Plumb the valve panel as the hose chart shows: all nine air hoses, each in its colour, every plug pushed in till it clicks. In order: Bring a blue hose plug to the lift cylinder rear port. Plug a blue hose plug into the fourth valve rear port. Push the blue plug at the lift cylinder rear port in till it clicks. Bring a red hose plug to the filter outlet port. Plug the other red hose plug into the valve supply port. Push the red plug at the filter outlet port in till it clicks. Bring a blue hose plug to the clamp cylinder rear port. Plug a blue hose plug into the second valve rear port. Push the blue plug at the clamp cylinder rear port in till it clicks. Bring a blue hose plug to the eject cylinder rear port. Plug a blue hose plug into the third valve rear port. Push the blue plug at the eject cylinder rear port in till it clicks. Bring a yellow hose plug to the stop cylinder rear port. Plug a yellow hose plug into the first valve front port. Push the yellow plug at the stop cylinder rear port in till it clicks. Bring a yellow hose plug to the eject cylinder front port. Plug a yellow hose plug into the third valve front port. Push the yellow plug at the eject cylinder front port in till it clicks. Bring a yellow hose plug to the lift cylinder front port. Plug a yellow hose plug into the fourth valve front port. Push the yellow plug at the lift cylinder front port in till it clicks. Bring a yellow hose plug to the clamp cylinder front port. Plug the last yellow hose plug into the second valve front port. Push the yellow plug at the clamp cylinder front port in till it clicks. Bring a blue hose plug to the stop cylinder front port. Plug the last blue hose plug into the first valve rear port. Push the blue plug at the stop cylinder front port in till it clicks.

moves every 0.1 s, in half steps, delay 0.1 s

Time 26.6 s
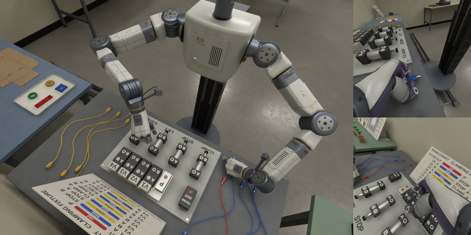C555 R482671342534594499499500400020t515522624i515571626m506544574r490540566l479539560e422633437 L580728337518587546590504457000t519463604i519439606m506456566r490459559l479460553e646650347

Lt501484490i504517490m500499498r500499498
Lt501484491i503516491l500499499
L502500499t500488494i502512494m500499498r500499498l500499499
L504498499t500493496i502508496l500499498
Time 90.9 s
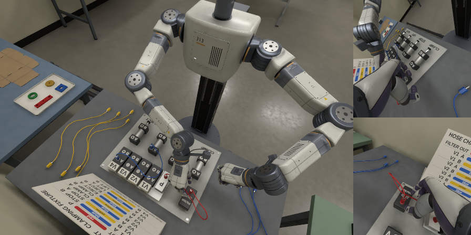C555 R518703299530594486456500410021t515522624i515572625m506543574r490540566l478540559e464647395 L559689302501599489575492434017t517475607i517431608m506457574r490460566l479461559e639626335

R518516492e521502491 L548534490529504474500
R514510493e516500494 L546548491529502474500
R510508494 L544558490531502475500
L542566488531502477500
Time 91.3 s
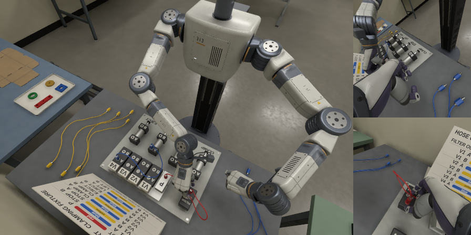C555 R521706297530594486456500410021t515522624i515572625m506543574r490540566l478540559e468648393 L569697301518598510572494431017t517475607i517431608m506457574r490460566l479461559e632628332

L540568489529502476500
L537560491524500479500e432532483
L531550493521500483500
L524536496514500487500
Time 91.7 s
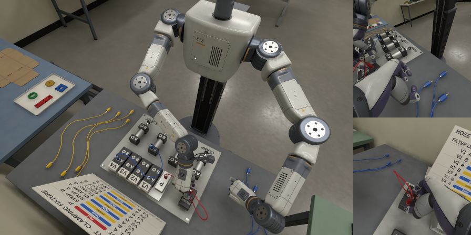C555 R521706297530594486456500410021t515522624i515572625m506543574r490540566l478540559e469648393 L578709300532590529571497430017t517475607i517431608m506457574r490460566l479461559e619636328

L515526500511502490500
hold
hold
hold
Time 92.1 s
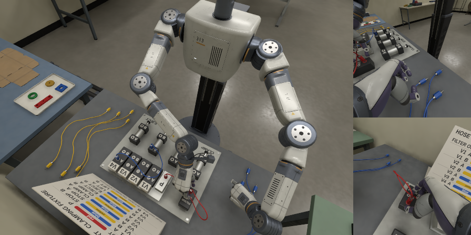C555 R521706297530594486456500410021t515522624i515572625m506543574r490540566l478540559e469648393 L581713299537586534570498429017t517475607i517431608m506457574r490460566l479461559e611640328

R500500500498488500500t500505500i500497500 L503504503
R500500498498474500500 L508510510500502500500
R499500498500466500500i500497500 L512520518500504500500
R499500498502468500500t500504500i500497500 L514528524502506500500
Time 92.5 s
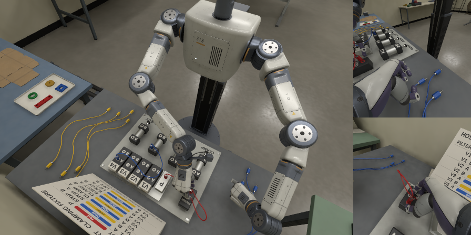C555 R522706297532594489467500406016t515526624i515570625m506543574r490540566l478540559e468648394 L582715301538586534570498428017t517475607i517431608m506457574r490460566l479461559e612640328

R499498498500480500500i500497500 L517532529502506500500
Rt500504500i500496500 L517534529502506500500
Rt500504500 L515534522
Ri500496500 L509532515500502502500
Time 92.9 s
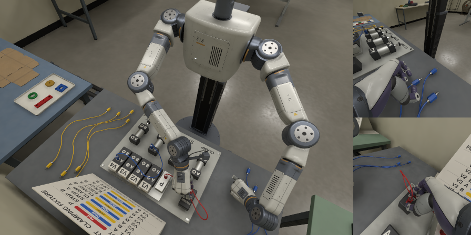C555 R521706297533594493479500402010t515530624i515567625m506543574r490540566l478540559e466647394 L585721306539586533567499426017t517475607i517431608m506457574r490460566l479461559e616643330

Rt500503500i500496500 L504530507
Rt500504500i500496500 L500524502
Ri500496500 L498518500
R500502502t499499500i500496500 L500512498
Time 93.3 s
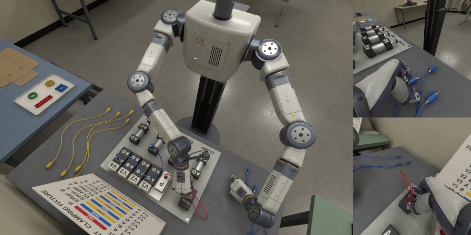C555 R521706297533594493479500402004t515534624i516562625m506544574r490540566l478540559e466647394 L586727308538586533566499425017t517475607i517431608m506457574r490460566l479461559e615646331

R500506502i500496500
R498512501t500507498i501495498
R498516500t502520494i503484494m500500498r500500497l501500498
R498516500t503530488i505475488m500500497 Lt499500500
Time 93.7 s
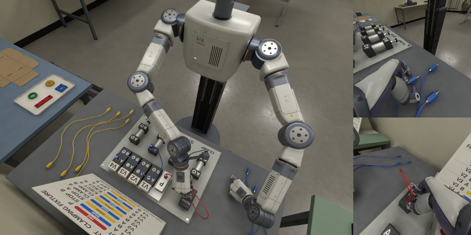C555 R521707297533594492479500402002t515534624i516559625m506544574r490540566l478540559e466648394 L586728308538586533566499425017t517475607i517431608m506457574r490460566l479461559e614646331

R498518500t503531486i505473487m500500497r500500497l501500497
R498522500m500500497r500500497 L500504500
R498528501m500500497r500500497l500500498
R498530501m500500497r500500497l500500498 Li499499500
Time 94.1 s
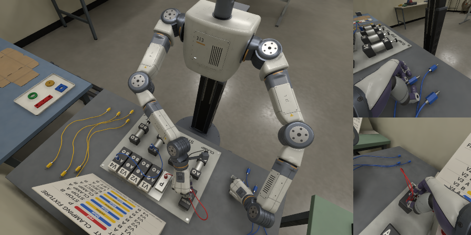C555 R521708297533594492479499402000t516537624i516559625m506544570r490540562l479540556e467648394 L586728308538586533566499425017t517475606i517432608m506457574r490460566l479461559e614647331

R496530501m500500497r500500497l500501498
R496526499
R499516498m500500497r500501497l500501498e503496497
R499508498
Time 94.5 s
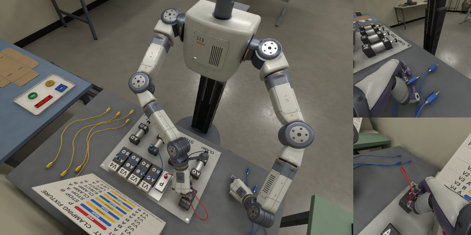C555 R521709297533594492479499402000t516537624i516559625m506544567r490540559l479541554e467649394 L586728308538586533566499425017t517475606i517431607m506457574r490460566l479461559e614647331

R499506498m500500497l500501498
Rm500501498r499501499
Li499499501
hold
Rm500500499r500502499
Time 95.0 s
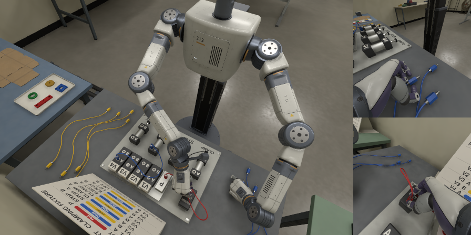C555 R521709297533594492479500402000t516537624i516559625m506545563r490542556l478542551e467648394 L586728308538586533566499425017t517475606i517431607m506457574r490460566l479461559e615646331

Rt503526489i505475489m500500501r500501500 Lt500495500i500504501
R498504500t501511496i502490496m500499505r500499502l501498502 L500506498
Rt500492500i500506500m500499509r500498505l501498506 Li501505500
R499504498t499486500i499512500m500499506r500498509l501498507 Li500505500
R496500499t499484501i499513501l500499505 Lt500499500i500505500
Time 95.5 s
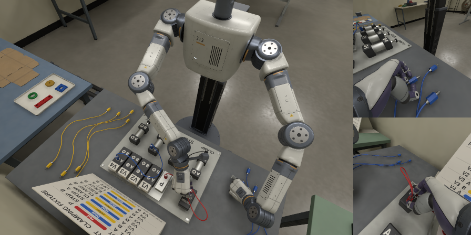C555 R521709297533594492479500402005t516533624i516562625m507544570r490541560l479540555e467648394 L586728308538586533566499425010t518471606i518435607m506457574r490460566l479461559e614647331

R496494499t499491501i499508501m500500502 Lt499503500i500504500
R489490501t500497500i500502500l500500501 Li500504500
R485484502t500501500i500499500m500500502 Li500504501
R481472503m500500502 Li500504501
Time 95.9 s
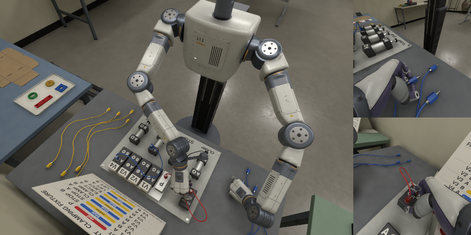C555 R520708297533594492478500402022t515522624i515572625m507544572r490540566l479539559e466648394 L586728308538586533566499425008t518472606i518440607m506457574r490460566l479461559e614647331

R477458502 Li501504501
R481448503 L502502499i501504501
R483444502 L502498499t500496499i500503498r500500499
R491452502 L502488499t501485495i502511492m500500498r500500497l500500498
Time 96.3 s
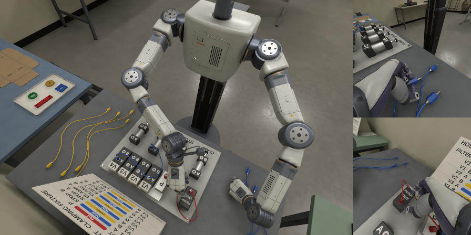C555 R515699298533594492478500402021t515522625i515572626m507543574r490540566l479539559e460644396 L586728308538586533566499425008t517473606i519444608m506457574r490460566l479461559e614646331

R494464500 L503476497t503478490i504517487m500500497e512480495
R498478501 L502462490497500503500t502485493i503513492m500500497r500500497l501500497e520470495
R498488501 L505448479492496506500t502491494i502509494m500500497r500500497
R499494504 L509434465485494511500t501493495i502509495m500500497r500500497l501499497
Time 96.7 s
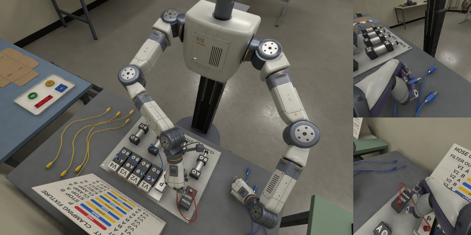C555 R514692299533594493478500402020t515522625i515572626m507543574r490540566l479539559e458641396 L586722306537587532566499425003t517468607i519444607m507456571r490460563l479461557e617643330

R499496506500498500500 L516424453480492513500i502509494m500500497r500500497
R498496508 L519414443477492517500i502510494m500500497r500500497l500500498
R496496507500498500500e489490503 L518408437474490520500m500500497l500500498
R494494509500498500500 L517408434474490520500m500500497r500499497l500500498e541452508
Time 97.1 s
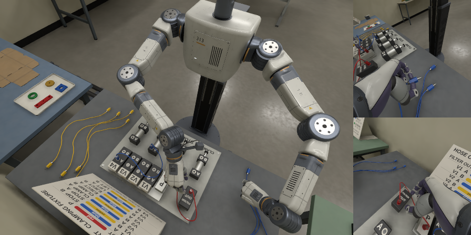C555 R514691300533594493479500402020t515522625i515572626m507543574r490540566l479539559e456640396 L589706296526594520571495430003t518467607i520443608m507456567r490460559l479460554e627634331

R495492511500496500500 L517408434474490520500e535454509
R494492515 L511410439472490520500m500499498l500499499
R492492515500496500500 L502408445472488522500t501494495r499499499
R492488516500496500500 L488406451472488522500
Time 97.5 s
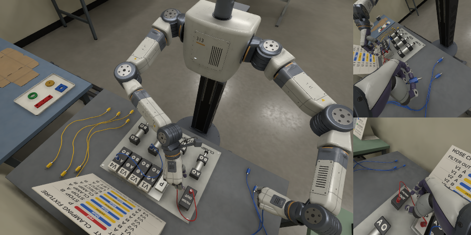C555 R513690302533594493481500402020t515522625i515572626m507543574r490540566l479539559e454638398 L591688282511599503577493436003t518467607i521443608m507456564r491459557l479460552e635625333

R493488519500496500500 L473406458470488521500
R491486520500496500500 L464406464470490521500r500498499l500499499
R490486522500496498500 L459404467469490523500e525472515
R490484522500496498500 L456406468469488523500
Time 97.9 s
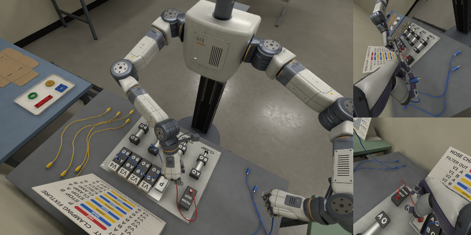C555 R511687306533594494484499401020t515522625i515572626m507543574r490540566l479539559e450637400 L585668273497598482583493444003t518467607i521443608m507455563r490457556l478459551e641620336

R490486522502494500500 L454408470469488523500t501493494i500511493
R490486522 L449410473469488523500t501494495i500510494
R491486520500496500500 L445414474469490523500
R491486520500496500500 L440418475469490523500
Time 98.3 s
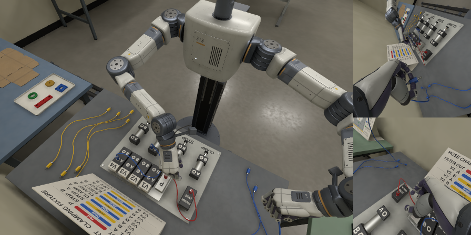C555 R509684311533594496487500401020t515522625i515572626m507543574r490540566l479539559e445636403 L575649266484591461588495453003t518467607i520443608m507455563r490457556l478458551e644616337

R490486522500494500500 L434422477469488523500t501491493i501512492
R490486522 L435424481472488522500t501494494i500510494m500499499e498488500
R490484522500496498500 L440428485475490518500t501491493i501512493e493484496
R490484522500496500500 L453432488480494515500t500492494
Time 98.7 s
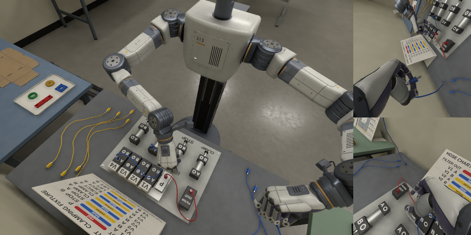C555 R507681315534594496490500400020t515522625i515572626m507543574r490540566l479539559e442635406 L561632261475578442592500460003t519467606i519443607m507455563r490457556l478458551e644614337

R488486522500496500500 L467440492485496511500t500493495i500512493
R490484522500496500500 L481442493490498506500t501494495i495510494
R490486522 L493448496
R490486522500496500500 L500442500500502502500
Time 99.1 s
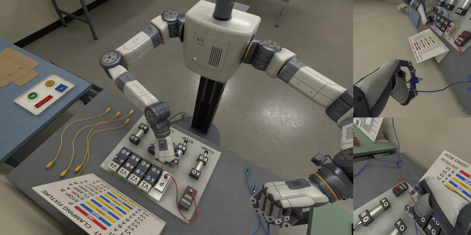C555 R505678320534594497493500400020t515522625i515572626m507543574r490540566l479539559e438633410 L555620259472570435593502463002t518467607i525444607m507454562r490457556l478458551e641611336

R490486522 L502434500500504502500t503494495i496510494
R490486522500496500500 L500420502498508501500
R491486520502496500500 L500412502498510501500e472460489
R493486519 L495410511498514501500
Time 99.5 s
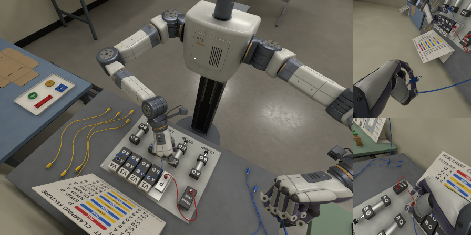C555 R503675324534594498495499400020t515522625i515572626m507543574r490540566l479539559e434632414 L555605259468569435591503459003t519467606i521443608m507454562r490457556l478458551e638607334

R492488516500498500500 L491416527498516501500
R494490517 L486430548498522501500
R494490515500496498500 L478446569495526503500
R495490513 L470458585495530505500
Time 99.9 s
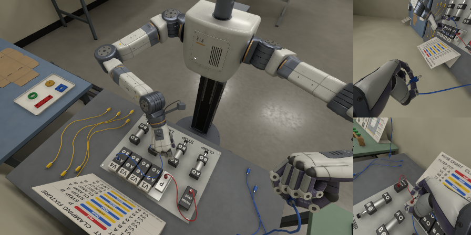C555 R501673328534594499497500400020t515522625i515572626m507543574r490540566l479539559e432631416 L553589266459568439585503447003t520467606i521443608m507454562r490457556l478458551e633600333

R495492511500498500500 L468468595495532505500
R496494509 L467472599495534503500t501492494i500512493e511496507
R496496507 L464472600495534503500t501489492i500515491
R499496506500498500500 L461472604495534503500t502487490i502516489
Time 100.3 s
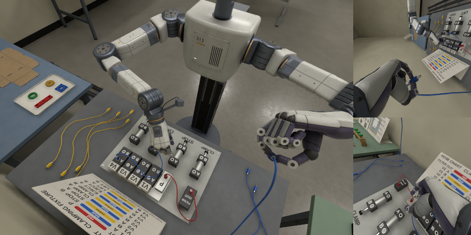C555 R500671330534594499498500400020t515522625i515572626m507543574r490540566l479539559e430630418 L545582286444564447571503429003t520467606i519443608m507454562r490457556l478458551e635600334

R499496504 L462472602497534505500t501485489i503518488
R500498502 L464472602497534505500t502482487i504520485
L464472600495534505500t502481486
L466474594495532503500e483484496
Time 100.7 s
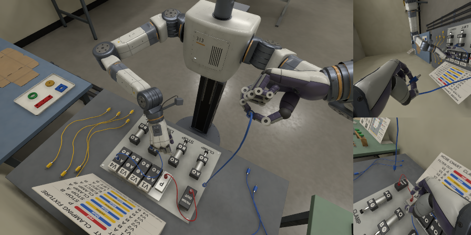C555 R500671331534594499499500400020t515522625i515572626m507543574r490540566l479539559e430630419 L537576307431560459552502415003t520467606i519443608m507454562r490457556l478458551e634599333

Re498494501 L468476585497528503500t501481486
L475480566497522503500t501484488i505519488
L482486545498516501500t500488490i503516490
L491494527500510502500t500492493i503512493m500500499r500499499l500499499
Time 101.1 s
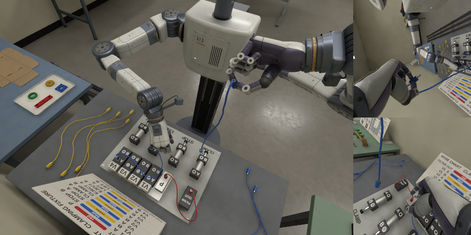C555 R500671331534594499499500400020t515522625i515572626m507543574r490540566l479539559e430629419 L531572324424557470536500407003t520466607i518443608m507454562r490457556l478458551e630597332

L498498510t499495495i502509495
R500500500 L500500502500502500500
Lm500500501r500501500l500501501
hold
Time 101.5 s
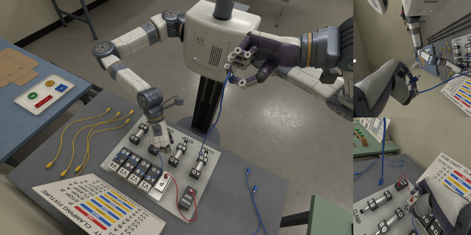C555 R500671331534594500499500400020t515522625i515572626m507543574r490540566l479539559e430629419 L530571326423557473533500406003t520466606i519443608m507454562r490456555l478457550e629596332

hold
hold
hold
hold
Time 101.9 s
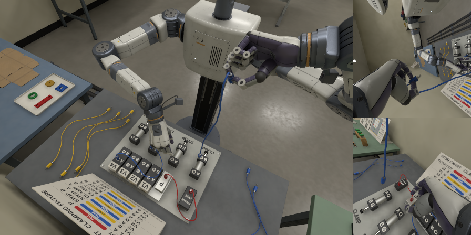C555 R500671331534594499499500400020t515522625i515572626m507543574r490540566l479539559e430629419 L530571326423557473533500406003t520466606i519443608m507454563r490457555l478458551e629596332

R506502491502494499500
R515502481503486495500
R529502468506476491500 L500500498
R537504460507470489500
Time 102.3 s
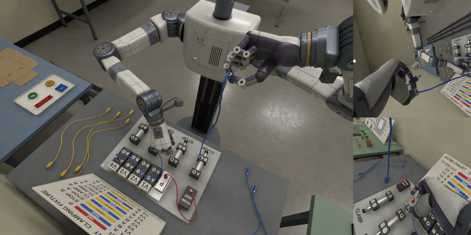C555 R502671329536593503505502400020t515522625i515572626m507543574r490540566l479539559e431629417 L530571326423557473533500406003t520466606i519443608m507454563r490457555l478458551e629596332

R540504455507466487500
R540506455507464487500
R540504457507466487500
R541504459507466489500
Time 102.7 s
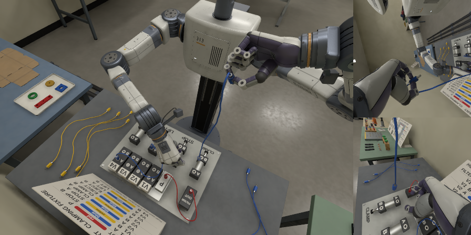C555 R511672320541589518530506405020t515522625i515572626m507543574r490540566l479539559e440632407 L530571326423557473533500406003t520466606i519443608m507454563r490457555l478458551e629596332

R534504465504472491500
R525504473504480493500
R512502486501490496500
hold
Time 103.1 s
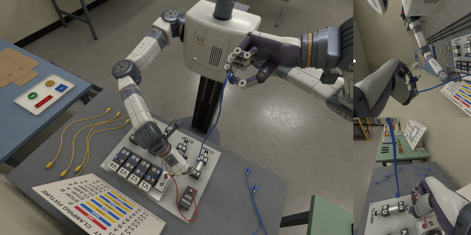C555 R517672314543586529546507412020t515522625i515572626m507543574r490540566l479539559e453635397 L530571326423557473533500406003t520466606i519443608m507454563r490457555l478458551e629596332

Lt498495495i501510494l501500500
hold
hold
hold
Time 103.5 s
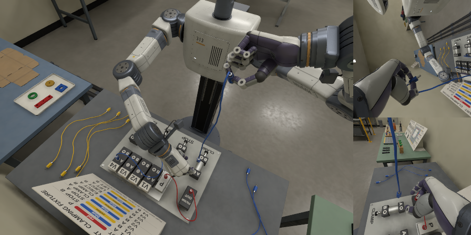C555 R517672314543586529547506412020t515522625i515572626m507543574r490540566l479539559e454635397 L530571326423557473533500406003t519466606i518443608m507454563r490457555l478458551e629596332

R506500501
R511500505500500502500e498494500
R519500507e498490500
R525498508497500503500
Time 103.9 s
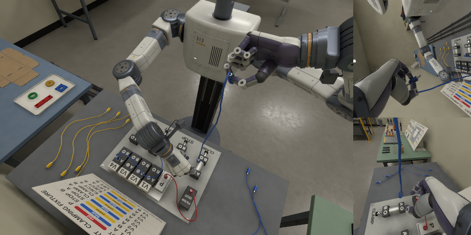C555 R518672314542586529547507412020t515522625i515572626m507543574r490540566l479539559e454635397 L530571326423557473533500406003t519466606i518443608m507454563r490457555l478458551e629596332

R529498509
R529498509497500503500
R523498508
R516498504498498501500
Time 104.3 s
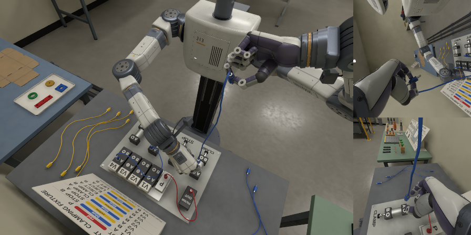C555 R524672316540587527547506412020t515522625i515572626m507543574r490540566l479539559e454634396 L530571326423557473533500406003t519466606i518443608m507454563r490457555l478458551e629596332

R508500502
hold
hold
hold
Rt500505500i500494500 Lt497496496
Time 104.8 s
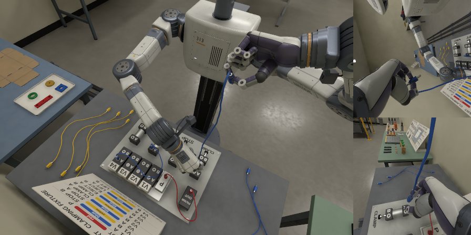C555 R526672317540588527547506412020t515522625i515572626m507543574r490540566l479539559e454634396 L530571326423557473533500406003t519466606i518443608m507454563r490457555l478458551e629596332

R501498496 Lt497497496i502509494
R501498494502500499500t500505500i500494500 Lt498498497i502509495
R504498493504498499500t500505500i500494500 Lt498498497i502508495
R503500495t500505500i500494500
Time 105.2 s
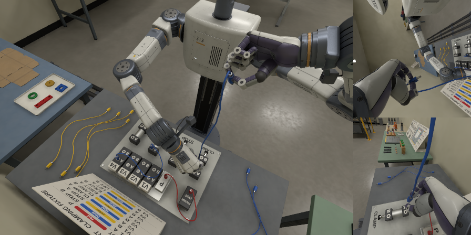C555 R526672316540587527547506412013t515527625i515566626m507543574r490540566l479539559e455634396 L530571326423557473533500406003t518467606i519443608m507454563r490457555l478458551e629596332

R503498495t500504500i501494500 Lt498498497i501507496
Rt500505500i501494500
Rt500505500i501494500
Rt500505498i500494498 Lt499498498
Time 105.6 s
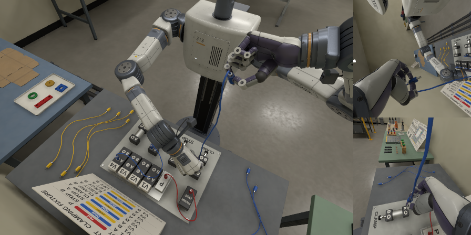C555 R526672315540587529548507413005t515532625i516559626m507544574r490540566l479539559e456633394 L530571326423557473533500406004t517467605i519443608m507454563r490457555l478458551e629596332

Rt502516494i503483493m500500498r500501498l500500498
Rt503527488i505473486m500500497r500500497l501500497
R498502500t504530487i506471485m500500497r500500497 L500502500
R489502501t504530487i505471485m500500497r500500497l501501497 L498510500500498500500
